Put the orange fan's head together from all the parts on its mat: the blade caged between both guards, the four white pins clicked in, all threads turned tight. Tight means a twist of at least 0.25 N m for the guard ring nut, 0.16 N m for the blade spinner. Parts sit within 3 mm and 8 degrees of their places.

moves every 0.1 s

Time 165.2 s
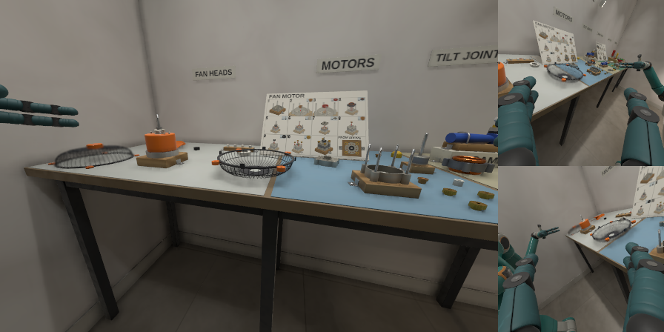C517 R562497286421507561558540571126t500425646i512574647m488574647e599535191 L416496321592507538539479410126t500575645i512426647m488426647e387532241 E528517

Rt500501500i500499500m500499500 Lt500499500i500501500m500501500
Rt500509500i500491500m500491500 Lt500491500i500509500m500509500
R500499500t500512500i500488500m500488500 L500499500t500488500i500512500m500512500
R500498500t500511500i500489500m500489500 L500498500t500489500i500511500m500511500
Rt500508499i500490499m500490499 Lt500491500i500511500m500511500
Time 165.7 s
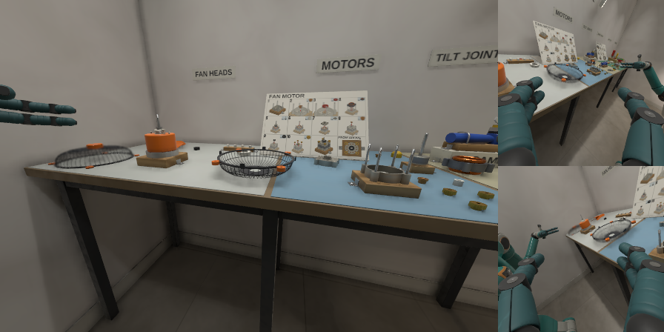C517 R562496286421507561558540571109t500436646i512562647m488562647e599535191 L416495321592507538539479410110t500564646i512437647m488437647e387532241 E528517

Rt500507500i500489500m500489500 Lt500493500i500511500m500511500
Rt500506500i500489500m500489500 Lt500494500i500511500m500511500
Rt500506500i500488500m500488500 Lt500494500i500511500m500511500
Rt500507500i500489500m500489500 Lt500494500i500511500m500511500
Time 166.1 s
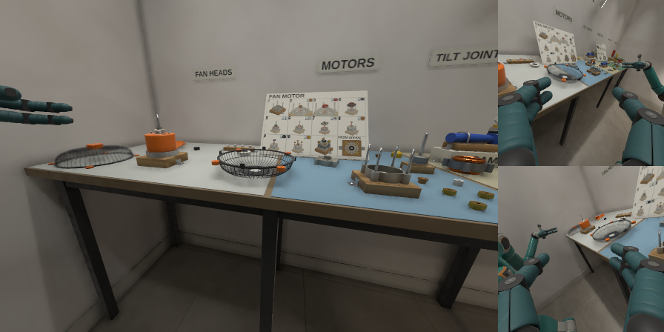C517 R562496286421507561558540571089t500444646i512550647m488550647e599535191 L416495321592507538539479410090t500556646i512449647m488449647e387532241 E528517

Rt500507500i500489500m500489500 Lt500493500i500511500m500511500
Rt500508500i500488500m500488500 Lt500492500i500505500m500505500
Rt500509500i500488500m500488500 Lt500491500i500505500m500505500
R500494500t500509500i500488500m500488500e504492497 L500495500t500491500i500504500m500504500e501497501
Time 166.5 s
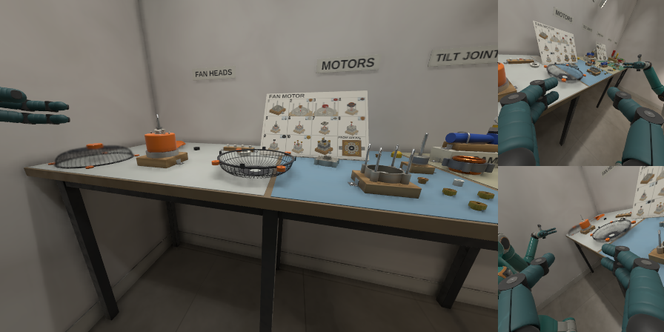C517 R562496286421507561558540571067t500452646i512537647m488537647e599535191 L416495321592507538539479410072t500548646i512458647m488458647e387532241 E528517

R500484499501500499500t500509500i500488500m500488500e508479494 L500486500501500499500t500491500e502491503
R500475499502500499500t500509500i500489500m500489500e509468492 L500477499502500499500t500495499i500507499m500507499e502484504
R500472499t500512500i500494500m500494500e507464493 L499473499t500500499i500501500m500501500e501481504
R500472500t500512500i500495500m500495500e504466494 L499473499t500499500e499479503
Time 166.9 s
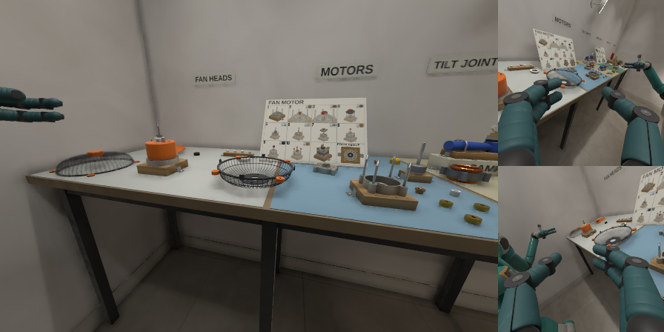C517 R562494285421506561558538572044t500463646i512524647m488524647e602531188 L416494320592505538538480410059t500540645i512464646m488464646e387534242 E528517

R499476500500500500500t500512500e501469495 L500477500500500500500t500499500e499480501
R500483500t500505499i500494499m500494499e498472494 L500482500e499481499
R501492501498500500500t500518494i500485495m500485495e493476493 L500490501498500501500e499483497
R501502501497500501500t500505499i500497499m500497499e493486494 L501499501e499489496
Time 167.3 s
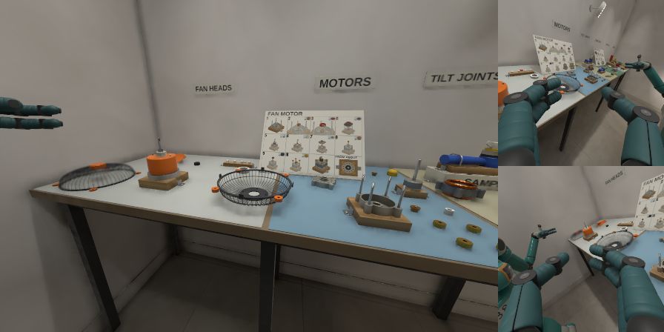C517 R561499284421507561558538572025t500476645i512518646m488518646e601532185 L415499319592505538538480410060t500540645i512462647m488462647e386539241 E528517

R500506501t500501501i500504501m500504501e497496496 L501504501498500501500
hold
hold
hold
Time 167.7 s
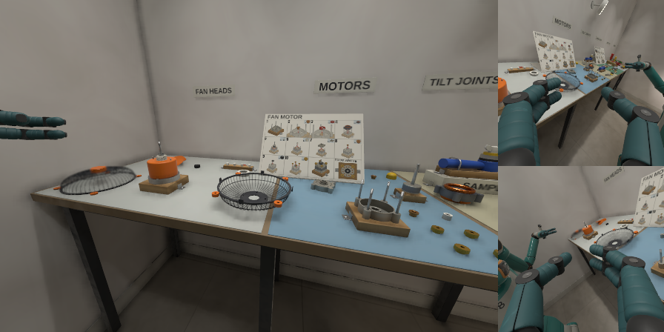C517 R561503284421507560558540571027t500477646i512521647m488521647e600533184 L415502319592507538538478410060t500539645i512462647m488462647e386540240 E528517

B501500500
B507504501
B518511503
B531519505
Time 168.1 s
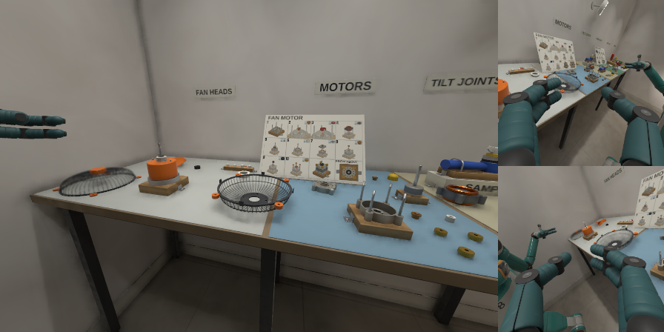C517 R561502284421507561558540571028t500477646i512522647m488522647e600533185 L415501319592507538538479410060t500539645i512462647m488462647e386540241 E528517

B542526507
B549530508
B551531509
B548529508
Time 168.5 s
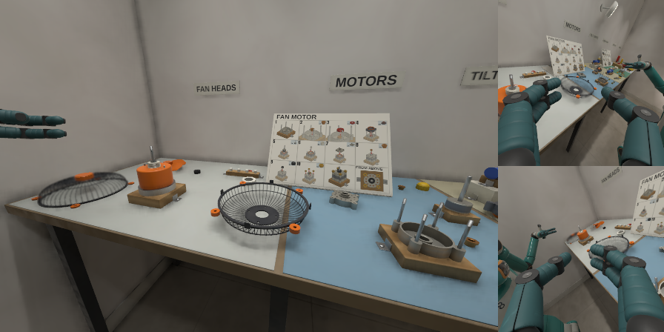C517 R561502284421507561558540571028t500477646i512522647m488522647e600533184 L415502319592507538538478410060t500539645i512462647m488462647e386540240 E528517

B541525507
B531519505
B519512503
hold
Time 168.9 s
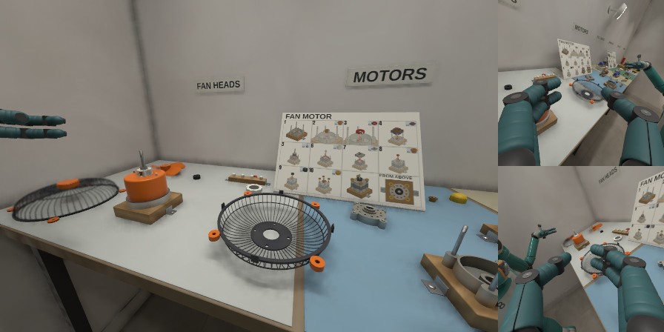C517 R561502284421507560558540571028t500477646i512522647m488522647e600532183 L415502319592507538538478410060t500539645i512462647m488462647e386540239 E528517

hold
hold
hold
hold
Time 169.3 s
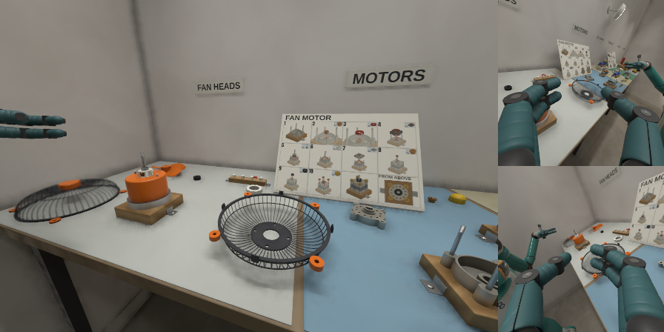C517 R561502284421507560558540571028t500477646i512522647m488522647e600533184 L415501319592507538538479410060t500539645i512462647m488462647e386540240 E528517

hold
hold
hold
R500500500 L501500501
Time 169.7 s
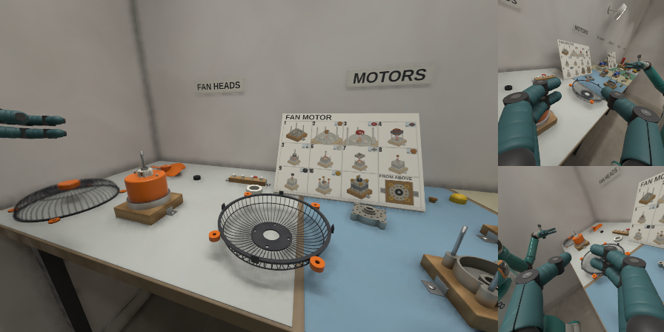C517 R561502284421507560558540571028t500477646i512522647m488522647e600533184 L415501319592507538538478410060t500539645i512462647m488462647e386540240 E528517

L503501503499501500500
L507501505498502499500
L512501508498503499500
L517501512497504499500
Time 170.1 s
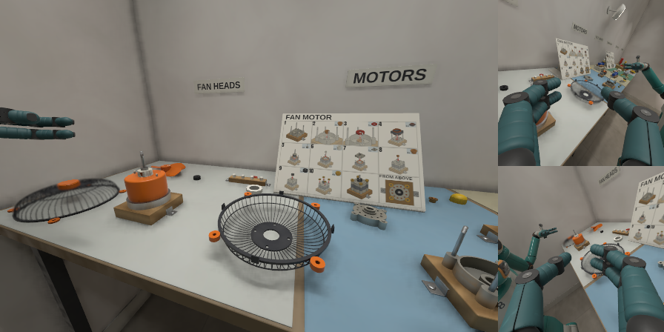C517 R561502284421507560558540571028t500477646i512522647m488522647e600533184 L418502321593507535536476410060t500539645i512462647m488462647e386540242 E528517

L522502515496506500500
L527502517495507500500
L532502518494507500500e507499527
L537502519493508501500e510499530
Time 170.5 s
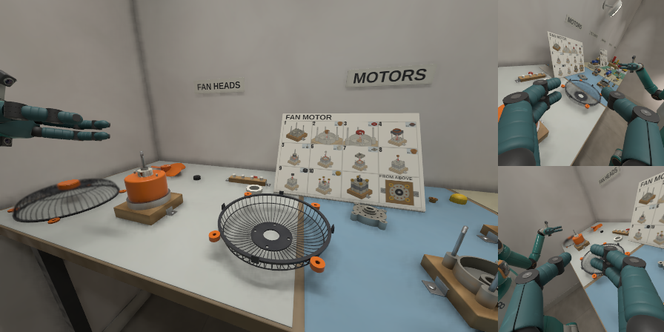C517 R561502284421507560558540571028t500477646i512522647m488522647e600533184 L430503328596508525527469409060t500539645i512462647m488462647e387539252 E528517

L542502520493509502500
L545502520492509503500
L548503518492509505500
L551503517492509507500
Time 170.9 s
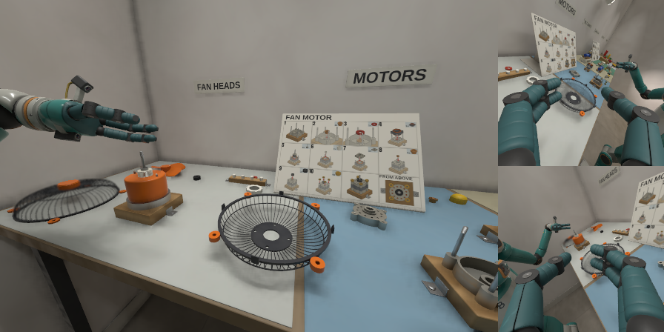C517 R561502284421507560558540571028t500477646i512522647m488522647e600533184 L449504336598515510515460410060t500539645i512462647m488462647e391536267 E528517

L552503516492508509500
L552504514492507510500
L551505512493507512500
L549507511494506514500e512476537
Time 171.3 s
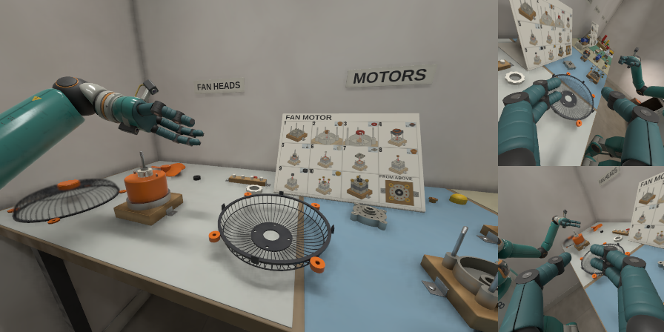C517 R561502284421507560558540571028t500477646i512522647m488522647e600533184 L471506342595530496511451414060t500539645i512462647m488462647e397529284 E528517

L546508510495504516500e510472536
L541510511495501518500e511471533
L535512512497499519500e511469531
L528512513499498519500e510467528
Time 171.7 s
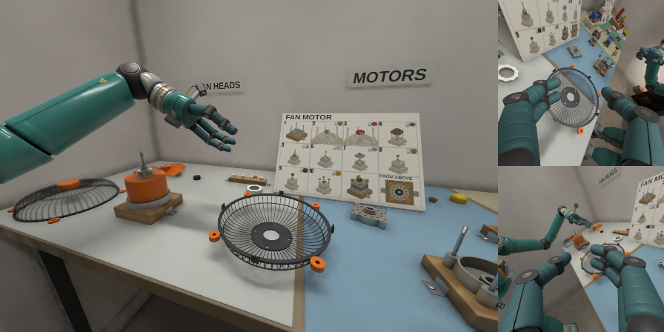C517 R561502284421507560558540571028t500477646i512522647m488522647e600533184 L489511347584553490522449417060t500539645i512462647m488462647e402516299 E528517

L521513516499496519500e510466525
L514512519501494519500e509465522
L507512522503492519500e507465519
L500511524504490519500e506465516
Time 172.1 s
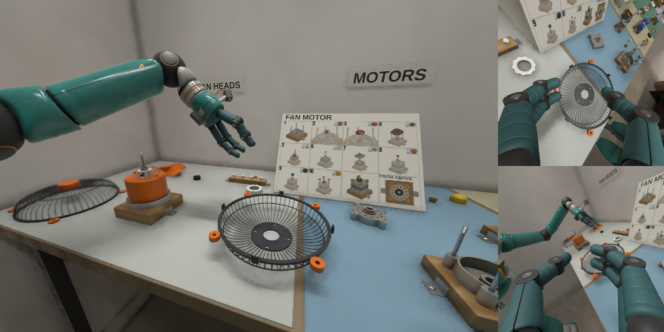C517 R561502284421507560558540571028t500477646i512522647m488522647e600533184 L495517355567574496542459419060t500539645i512462647m488462647e406502309 E528517

L493508527504489518500e505465514
L487504529505488517500e503465511
L482503529506487515500e502468508
L478498530507487514500e500469505
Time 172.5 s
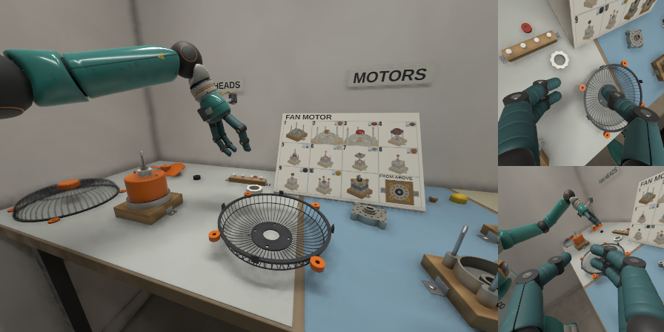C517 R561502284421507560558540571028t500477646i512522647m488522647e600533184 L489520368545588512564477426060t500539645i512462647m488462647e408487314 E528517

L474496530507487513500e500471504
L473496528507487512500e499474503
L473493526507488510500e498476501
L472491524506489509500e498479500
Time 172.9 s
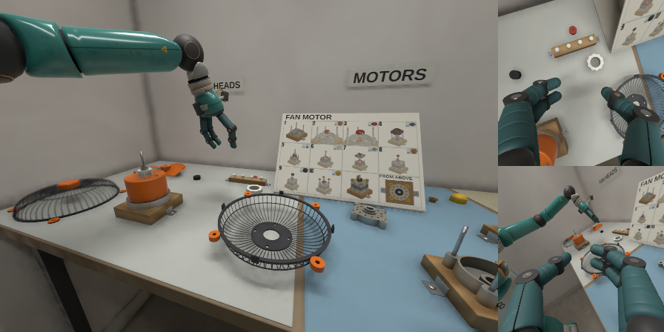C517 R561502284421507560558540571028t500477646i512522647m488522647e600533184 L477518380525593527579496439060t500539645i512462647m488462647e407476315 E528517

L472490522506490508500e498481499
L475492518505491506500e498484499
L478491516505492505500e497486498
L482493512504493504500e498490499
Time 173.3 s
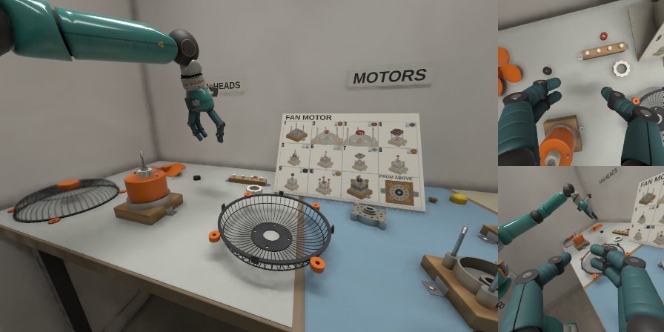C517 R561502284421507560558540571028t500477646i512522647m488522647e600533184 L466514389512592537586509451060t500539645i512462647m488462647e406469314 E528517

L486494509503495503500e499492499
L490496506502496502500e499494499
L495497504
L498501501501499501500
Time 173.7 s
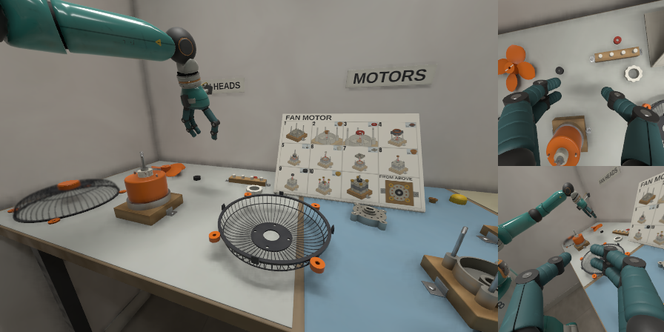C517 R561502284421507560558540571028t500477646i512522647m488522647e600533184 L461513392507591540589513456060t500539645i512462647m488462647e406466314 E528517

hold
hold
L500500500
hold
R498500502501499498500
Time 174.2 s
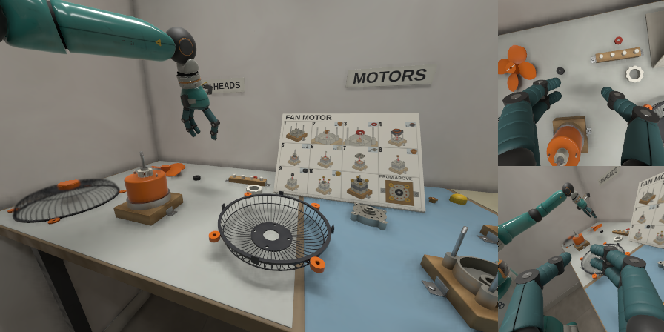C517 R561502284421507560558540571028t500477646i512522647m488522647e600533184 L461513392506591541589514457060t500539645i512462647m488462647e406466314 E528517

R493500505503498495500
R487501509506496490500e505494513
R481502512509493485500e508490520
R476502515512491480500e510486526
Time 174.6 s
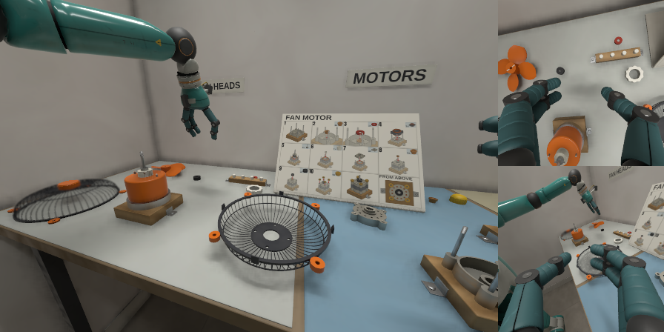C517 R555503288418515555557522579028t500477646i512522647m488522647e602530189 L461512392506591541589514457060t500539645i512462647m488462647e406466314 E528517

R472503517515489476500e511483531
R470504518518487473500e512478534
R470506518520485470500e511473536
R472507518522484467500e510469537
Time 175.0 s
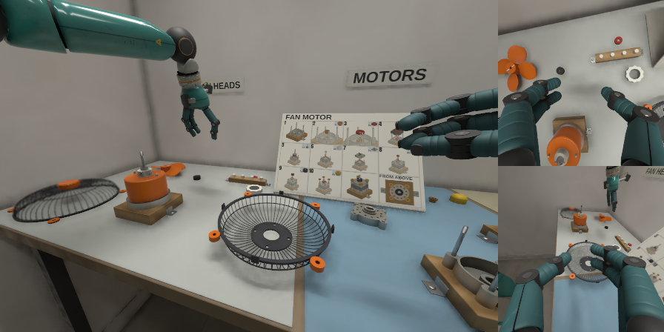C517 R542506296418535545539477589028t500477646i512522647m488522647e607521204 L461512392506591541589514457060t500539645i512462647m488462647e406466314 E528517

R475508518522483466500e509466536
R480509517522482466500e508464535
R486508516522482466500e506462531
R491508515520482467500e504463527
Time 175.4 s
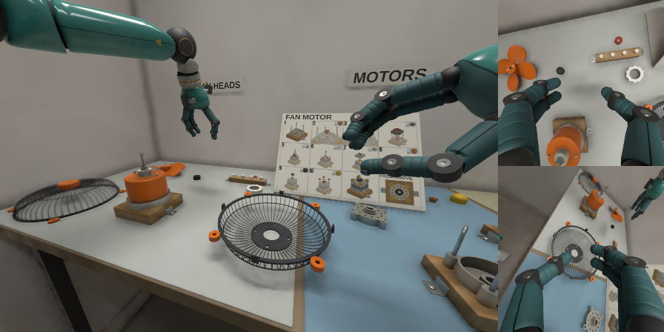C517 R534510303431560541494439579028t500477646i512522647m488522647e610506219 L461512392506591541589514457060t500539645i512462647m488462647e406466314 E528517

R496505514518483469500e502464524
R500505512516485472500e501467519
R503503511513487477500e501472514
R504501509510490481500e500477511
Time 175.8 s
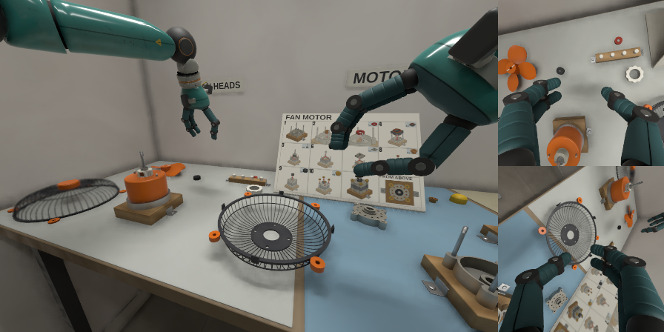C517 R534512308447574542454433558028t500477646i512522647m488522647e610492227 L461512392506591541589514457060t500539645i512462647m488462647e406466314 E528517

R503501506507493486500e500483508
R502500503504495492500
hold
hold
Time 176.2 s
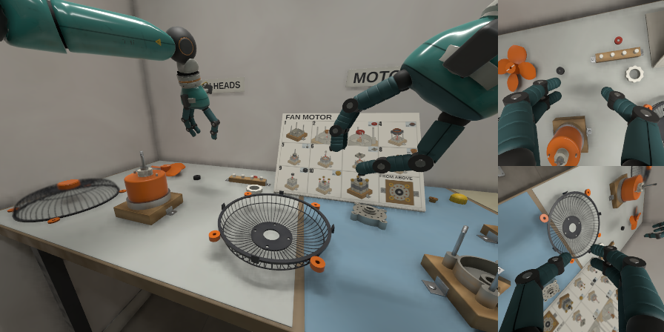C517 R535512309453577543443436552028t500477646i512522647m488522647e610487230 L461512392506591541589514457060t500539645i512462647m488462647e406466314 E528517

hold
hold
R499509501 L500515500
R499521501 L500529500
R498536500 L500535500
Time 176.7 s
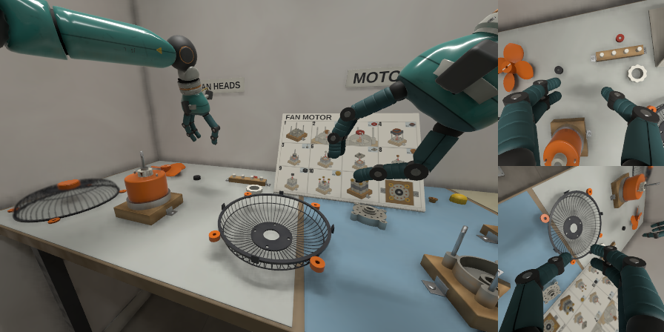C517 R535517310453577543444436552028t500477646i512522647m488522647e610490229 L461518392506591541589514457060t500539645i512462647m488462647e406468314 E528517

R498545500 L500528500
R498548500500499500500 L500517500
R498545500
R498535500
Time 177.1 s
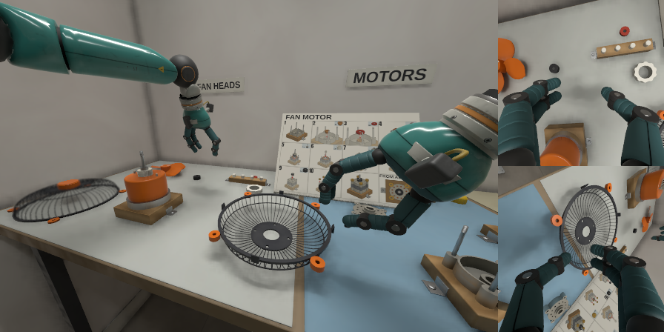C517 R534536309452577543443436552028t500477646i512522647m488522647e608500226 L461526392506591541589514457060t500539645i512462647m488462647e405471314 E528517

R499522500
R500511500
hold
hold
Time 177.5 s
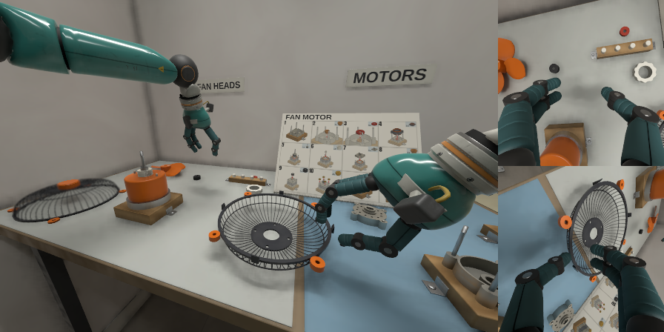C517 R534542309452577543443436552028t500477646i512522647m488522647e607504225 L461526392506591541589514457060t500539645i512462647m488462647e405471314 E528517

hold
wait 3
R499505500
R497510500
R497515500
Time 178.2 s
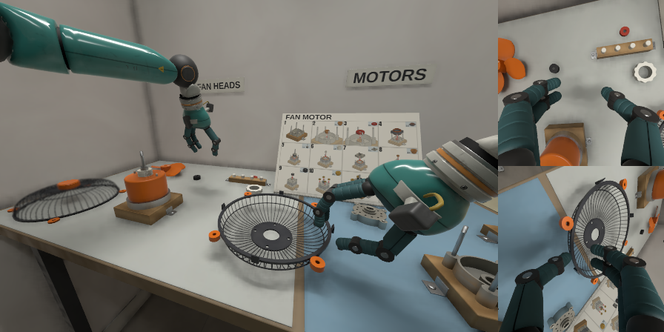C517 R533545309452576543443436551028t500477646i512522647m488522647e606505225 L461526392506591541589514457060t500539645i512462647m488462647e405471314 E528517

R498516501
R498517502
R497516502
R497514502
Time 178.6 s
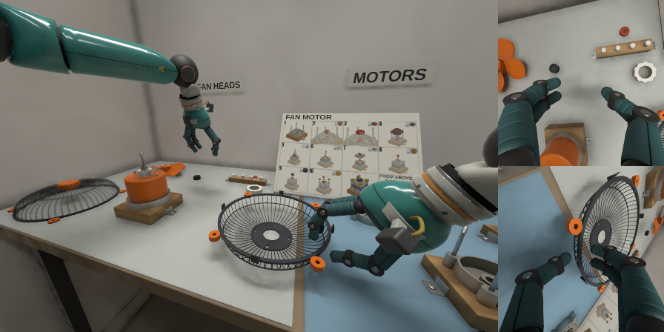C517 R532552310452577543443436552028t500477646i512522647m488522647e604508225 L461526392506591541589514457060t500539645i512462647m488462647e405471314 E528517

R499512501
R500508501
hold
R499500500
hold
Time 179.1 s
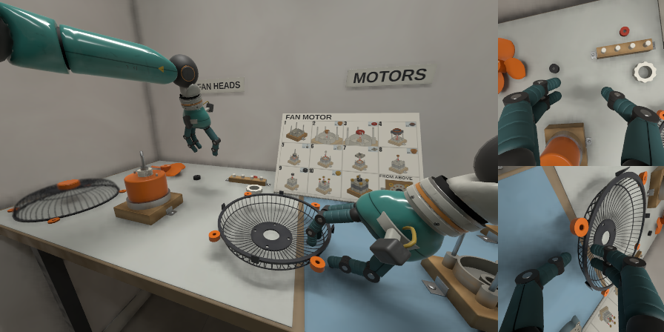C517 R532554310452577543443436552028t500477646i512522647m488522647e604510225 L461526392506591541589514457060t500539645i512462647m488462647e405471314 E528517

Rt500505500i500496500m500496500
Ri500495500m500495500
Rt500505500i500495500m500495500
Rt500505500i500495500m500495500
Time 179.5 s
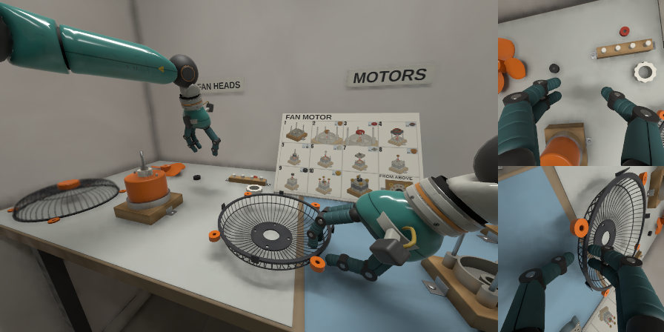C517 R532554310452577543443436552019t500482646i512517647m488517647e603510225 L461526392506591541589514457060t500539645i512462647m488462647e405471314 E528517

Rt500505500i500495500m500495500
Rt500505500i500495500m500495500
Rt500505500i500495500m500495500
Rt500505500i500494500m500494500
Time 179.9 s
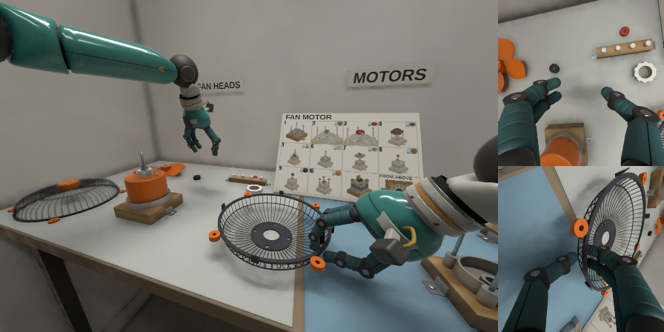C517 R531554310452577543443436552008t500488646i512512647m488513647e603510225 L461526392506591541589514457060t500539645i512462647m488462647e405471314 E528517

Rt500505500i500494500m500497500
Rt500505500i500494500m500500499
Rt500501499i500499499m500498499
Rt500514492i500489494m500486494
Rt500527482i500478487m500475488
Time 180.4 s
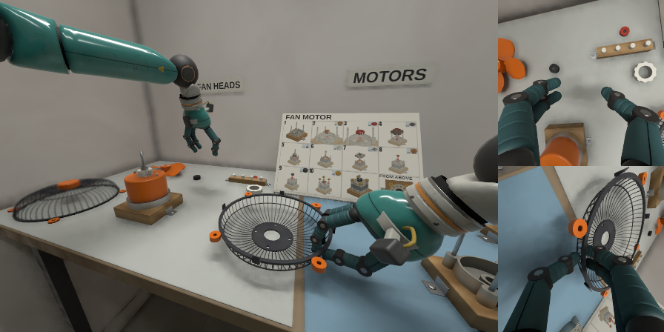C517 R532554310452577543443436552000t500492645i512507646m488510646e603510225 L461526392506591541589514457060t500539645i512462647m488462647e405471314 E528517

Rt500535473i500471482m500469482
Rt500534475
Rt500532476 L502500498
L511500492499501499500
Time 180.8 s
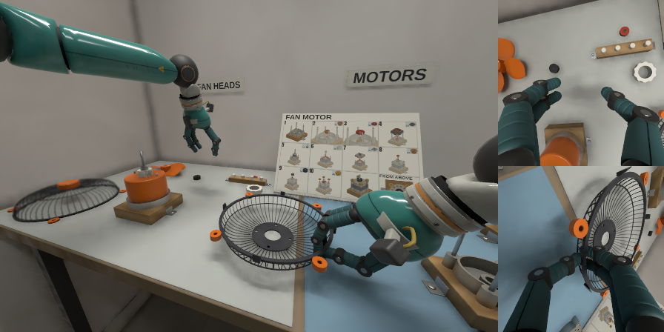C517 R532554310452577543443436552000t500494643i512506645m488508646e603510225 L461526392506591541589514457060t500539645i512462647m488462647e405471314 E528517

L522500485498501498500
L536500475498501497500
L546500467498501497500
L552500463497501496500
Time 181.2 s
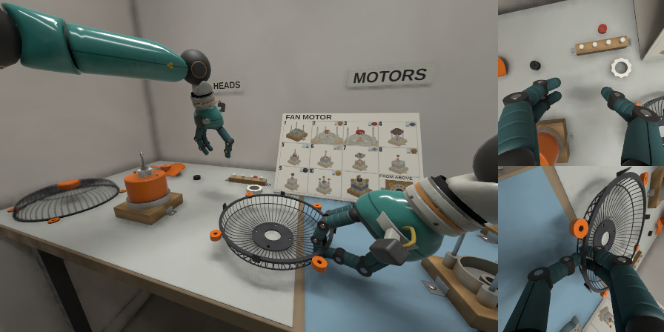C517 R532554310452577543443436552000t500494643i512506645m488508646e603510225 L476526382510592539589509455060t500539645i512462647m488462647e409472316 E528517

L552500463497501496500
L553500462497501495500
L553500462497501495500
L553500462496501496500
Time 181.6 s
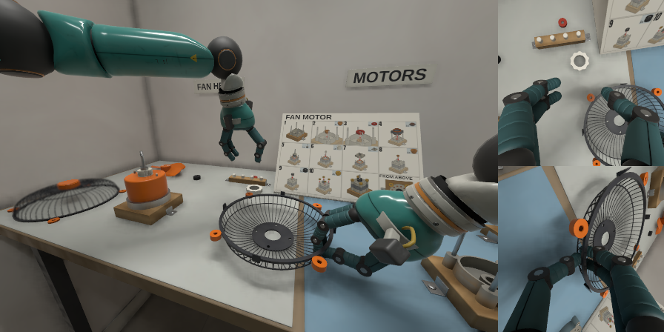C517 R532554310452577543443436552000t500494643i512506645m488508646e603510225 L498526366517592535589501453060t500539645i512462647m488462647e419475319 E528517

L553500463496501496500
L551500464497501496500e534503504
R500497500 L547500466498501496500e533502503
R500480500 L536499474498501496500
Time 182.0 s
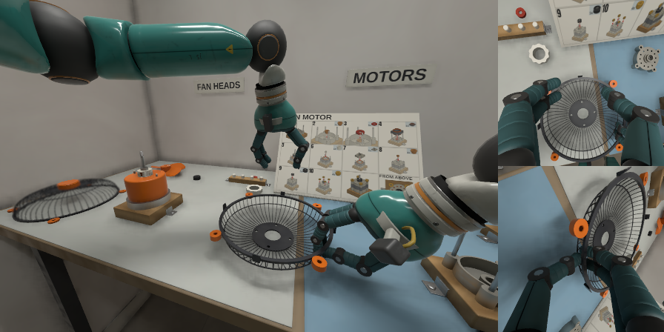C517 R531554310452577543443436552000t500494643i512506645m488508646e603510225 L520526350522593531588495452060t500539645i512462647m488462647e433476321 E528517

R499462501e507479507 L524501482
R490449504501499500500t500531478m500470482 L511499492
R479446507
R464452512
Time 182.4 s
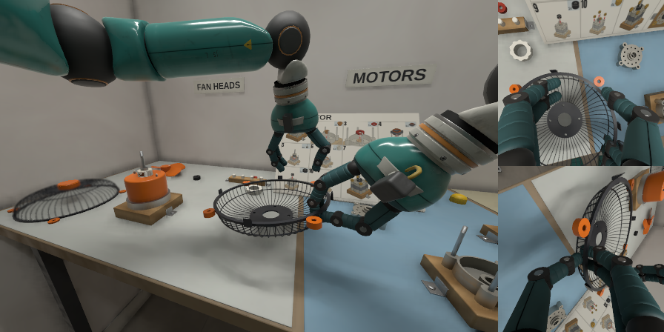C517 R527535312452577543443436551000t500495643i512507646m488508646e604500232 L527526346524593529587492452060t500539645i512462647m488462647e438477321 E528517

R454458516500500500500
R449463518
R449464519501499500500t500530479i500470481 L500500500
R447464519i500466478m500472482
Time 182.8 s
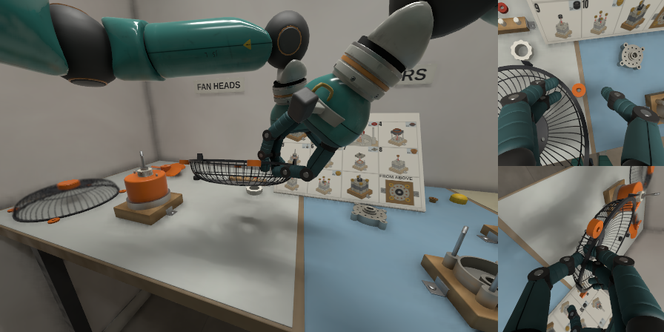C517 R507519319453578542442437552000t500495643i512512648m488505646e590491249 L527526346524593530588493452062t500539645i512458647m488462647e438477321 E528517

R444465518i500461475m500475483 Li500505500
R449472515i500462477m500478486 L503503499i500509500
R466481507t500535475m500478485 Li500514500m500509500
R483487500507493502500 Lm500522501
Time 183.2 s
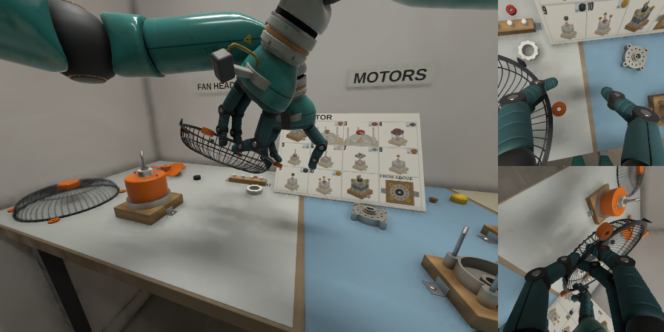C517 R492511326456580540444440557000t500490644i512515650m488500644e575484259 L525524346521593531589495454075t500539645i512461647m488435643e439476321 E528517

Li500502500m500535502
Lm500542502
Li500498500m500547501
Lm500551499
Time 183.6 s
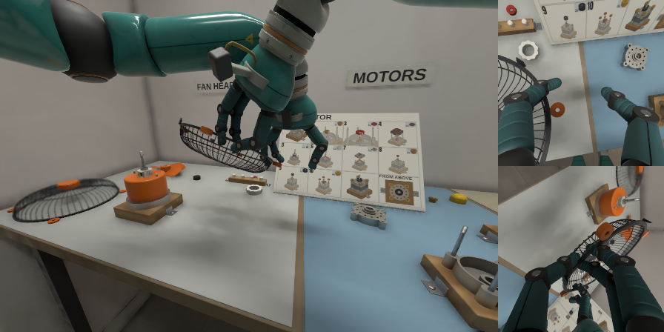C517 R492511326456580540444440558000t500490644i512515650m488500644e575484259 L525524346520593531589496454072t500539645i512463646m488437643e439475321 E528517

R490490498 Lm500554497
Lm500555495
Lm500556493
Lm500554491
